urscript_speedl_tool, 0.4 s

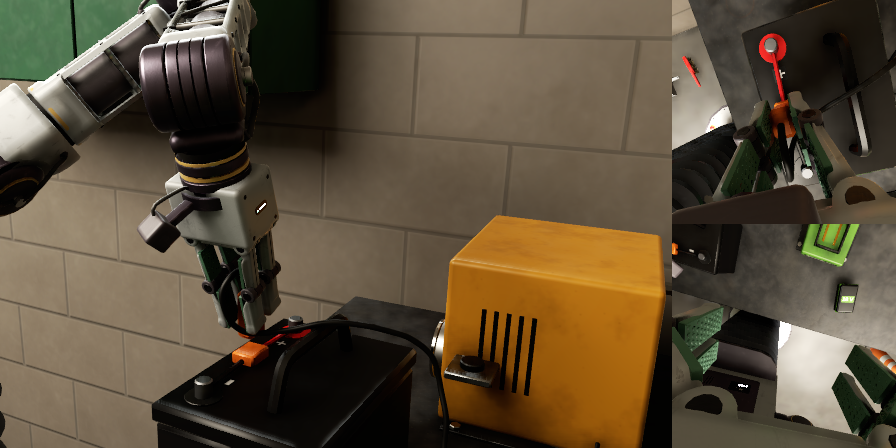R -249 -23 353, 0 100 0, -42 0 -91, 112. L -81 244 626, 15 94 30, 90 0 -44, 19. Camera 495, 1 25 97, 100 -3 0

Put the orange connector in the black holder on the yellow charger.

speedl(in_tool([-0.001, 0.000, 0.000, 0.00, 0.00, 0.00]), a=5) # right
rq_move(0) # right
speedl(in_tool([0.061, 0.021, -0.087, 0.00, 0.00, 0.00]), a=5) # left
rq_move(255) # left
